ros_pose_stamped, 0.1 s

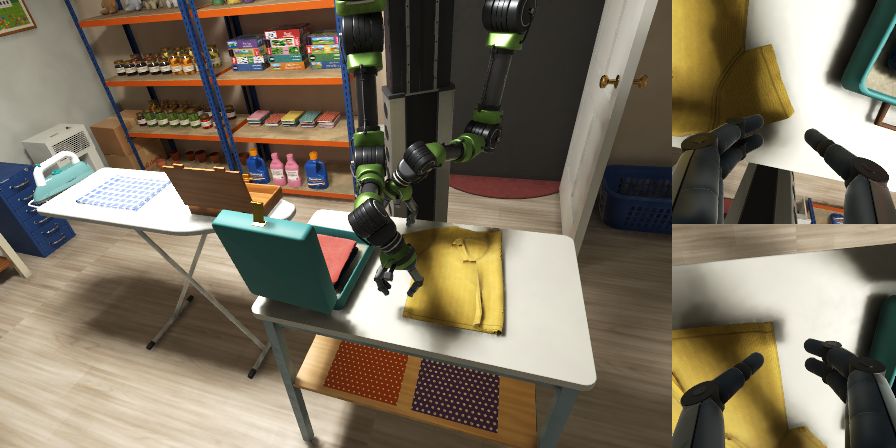R 612 -258 75, -1 -1 -100, -44 -90 1, 44, tips 0 -31 146, 12 30 147, -12 30 146. L 307 -183 74, 1 2 -100, -31 -95 -2, 44, tips 0 31 145, 12 -30 147, -12 -30 147. Base. Camera 1346 -418 846, -81 2 -58, 11 99 -12
right_pose: {position: {x: 0.6115, y: -0.2584, z: 0.0745}, orientation: {x: 0.974, y: -0.227, z: -0.001, w: 0.007}}
right_gripper: {position: 0.0438}
right_thumb: {thumb_x: 0.0000, thumb_y: -0.0308, thumb_z: 0.1455}
right_index: {index_x: 0.0115, index_y: 0.0300, index_z: 0.1468}
right_middle: {middle_x: -0.0115, middle_y: 0.0302, middle_z: 0.1465}
left_pose: {position: {x: 0.3073, y: -0.1827, z: 0.0737}, orientation: {x: -0.987, y: 0.158, z: -0.004, w: 0.010}}
left_gripper: {position: 0.0443}
left_thumb: {thumb_x: 0.0000, thumb_y: 0.0312, thumb_z: 0.1450}
left_index: {index_x: 0.0115, index_y: -0.0303, index_z: 0.1465}
left_middle: {middle_x: -0.0115, middle_y: -0.0300, middle_z: 0.1467}
base: {forward: 0.0000, left: 0.0000, turn_left: 0.000}

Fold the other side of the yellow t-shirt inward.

right_pose: {position: {x: 0.6118, y: -0.2578, z: 0.0695}, orientation: {x: 0.974, y: -0.227, z: -0.001, w: 0.008}}
right_gripper: {position: 0.0436}
right_thumb: {thumb_x: 0.0000, thumb_y: -0.0308, thumb_z: 0.1456}
right_index: {index_x: 0.0115, index_y: 0.0297, index_z: 0.1467}
right_middle: {middle_x: -0.0115, middle_y: 0.0306, middle_z: 0.1465}
left_pose: {position: {x: 0.3071, y: -0.1841, z: 0.0686}, orientation: {x: -0.988, y: 0.156, z: -0.004, w: 0.010}}
left_gripper: {position: 0.0440}
left_thumb: {thumb_x: 0.0000, thumb_y: 0.0316, thumb_z: 0.1455}
left_index: {index_x: 0.0115, index_y: -0.0304, index_z: 0.1466}
left_middle: {middle_x: -0.0115, middle_y: -0.0305, middle_z: 0.1469}
base: {forward: 0.0001, left: 0.0002, turn_left: 0.000}
